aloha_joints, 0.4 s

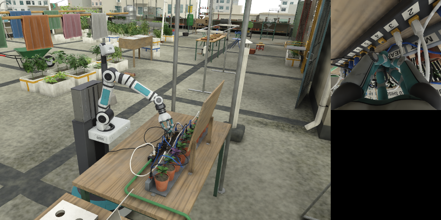R joints -15 5 116 -31 37 39, 605 63 88, 48 -20 -85, 87 -1 49, 15, tips 0 7 131, 0 18 135, -17 13 137, -16 -7 139, 3 -9 144. Torso joints 480. Base. Camera 1231 -1438 983, -37 84 -40, 91 42 3
[-0.255, 0.086, 2.017, -0.535, 0.654, 0.681, 0.09, 0.000, 0.007, 0.131, 0.000, 0.018, 0.135, -0.017, 0.013, 0.137, -0.016, -0.007, 0.139, 0.003, -0.009, 0.144, 0.480, 0.000, 0.000, 0.000]

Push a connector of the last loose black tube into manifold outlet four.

[-0.253, 0.085, 2.018, -0.534, 0.653, 0.679, 0.00, 0.000, 0.000, 0.147, 0.002, -0.001, 0.149, 0.006, 0.008, 0.147, -0.003, 0.005, 0.148, 0.000, 0.000, 0.147, 0.480, 0.000, 0.000, 0.000]
